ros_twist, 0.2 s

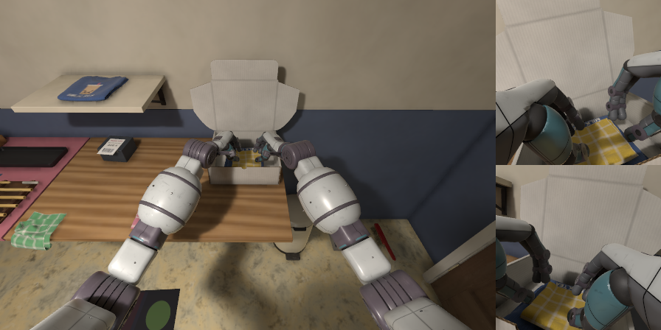R 883 -44 895, 29 44 -85, 94 3 33, 23, tips 21 36 153, 30 79 155, 6 80 154. L 884 48 898, 31 -38 -87, -94 1 -34, 23, tips 21 -36 153, 30 -80 154, 6 -79 154. Base. Head 0 43. Camera 165 0 1504, 73 0 -68, 0 -100 0

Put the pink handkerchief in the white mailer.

right_twist: {linear: {x: -0.029, y: -0.004, z: 0.054}, angular: {x: 0.00, y: -0.13, z: -0.01}}
right_gripper: {position: 0.022}
right_thumb: {thumb_x: 0.000, thumb_y: 0.000, thumb_z: 0.000}
right_index: {index_x: 0.000, index_y: 0.000, index_z: 0.000}
right_middle: {middle_x: 0.000, middle_y: 0.000, middle_z: 0.000}
left_twist: {linear: {x: -0.029, y: -0.004, z: 0.052}, angular: {x: 0.00, y: -0.14, z: 0.01}}
left_gripper: {position: 0.023}
left_thumb: {thumb_x: 0.000, thumb_y: 0.000, thumb_z: 0.000}
left_index: {index_x: 0.000, index_y: 0.000, index_z: 0.000}
left_middle: {middle_x: 0.000, middle_y: 0.000, middle_z: 0.000}
cmd_vel: {linear: {x: 0.000, y: 0.000}, angular: {z: 0.00}}
head: {pan: 0.00, tilt: 0.00}
